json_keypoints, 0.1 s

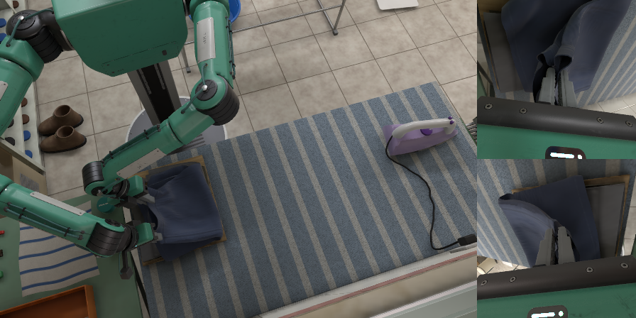R 654 -141 976, -1 41 -91, -7 -91 -41, 6. L 537 -130 981, 19 39 -90, 6 91 41, 6. Base. Camera 915 29 2037, -36 13 -93, 36 93 -1
{"right": {"points": [654.8, -189.8, 1085.7, 654.7, -129.0, 981.5, 653.0, -152.7, 970.9]}, "left": {"points": [514.4, -176.3, 1088.9, 537.8, -117.9, 985.9, 536.1, -141.6, 975.3]}, "base": [0.0, 0.0, 0.000]}

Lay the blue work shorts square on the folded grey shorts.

{"right": {"points": [654.5, -210.7, 1060.5, 654.0, -148.2, 957.3, 652.4, -169.8, 947.0]}, "left": {"points": [513.3, -196.1, 1063.3, 537.4, -136.1, 961.5, 535.7, -158.4, 950.9]}, "base": [0.0, 0.1, 0.000]}
